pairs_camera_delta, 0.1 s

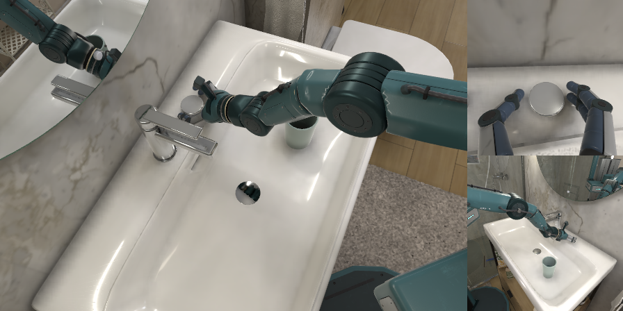R -100 -123 846, -68 -19 70, 50 -83 25, 61, tips 0 -38 122, 10 37 123, -10 38 123. Camera 798, -7 -46 -89

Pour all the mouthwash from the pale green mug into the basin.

position x=+4 y=-4 z=-11 rotation rx=-0.3 ry=-0.1 rz=+0.6 grip=+19 thumb thumb_x=+0 thumb_y=-13 thumb_z=+0 index index_x=+0 index_y=+13 index_z=+0 middle middle_x=+0 middle_y=+11 middle_z=+0
